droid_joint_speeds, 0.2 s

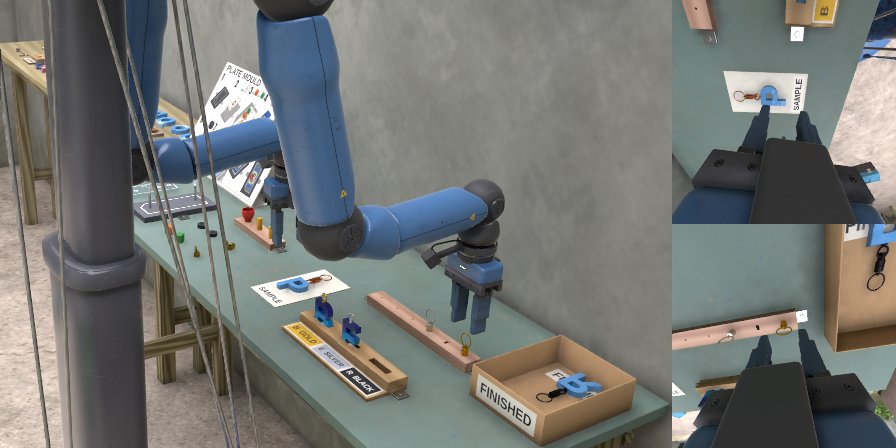R joints -4 7 85 0 -92 5, 479 -187 90, 0 0 -100, -1 -100 0, 40. L joints -4 -14 114 0 -100 -96, 345 196 128, 0 0 -100, -99 17 0, 40. Torso joints 830. Base. Camera -550 -1222 860, 53 75 -38, 83 -56 5

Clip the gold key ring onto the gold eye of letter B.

[0.00, 0.02, -0.21, 0.00, 0.19, 0.00, 0.57, 0.00, 0.00, 0.00, 0.00, 0.00, 0.00, 0.57, 0.000, 0.000, 0.000, 0.00]
